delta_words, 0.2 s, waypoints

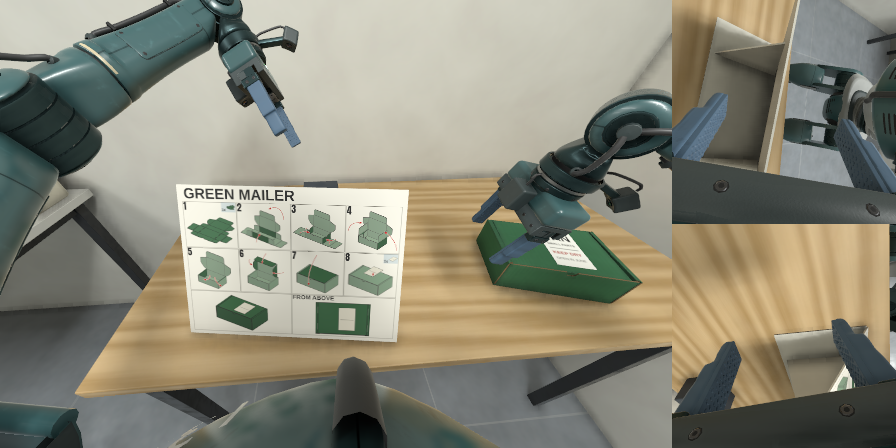R 274 274 291, -20 96 18, -5 18 -98, 80. L -85 130 395, 48 74 -46, -5 -50 -86, 93. Base. Head 4 40. Camera 473, 0 65 76, 100 0 0

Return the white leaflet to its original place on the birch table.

R right 0 L near 1 tipaway 0 open 7 B500500500
